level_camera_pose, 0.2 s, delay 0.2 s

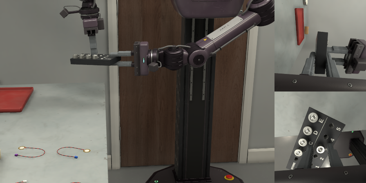R -154 354 1470, 8 100 -2, -8 2 100, 31. L -84 372 1436, -100 3 9, -3 -100 0, 21. Camera 533, 0 32 95, 100 1 0
R462589617508600498492502600031 L479593609400503509497400500021

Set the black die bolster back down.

R461585618 L479592609400501509499400500000
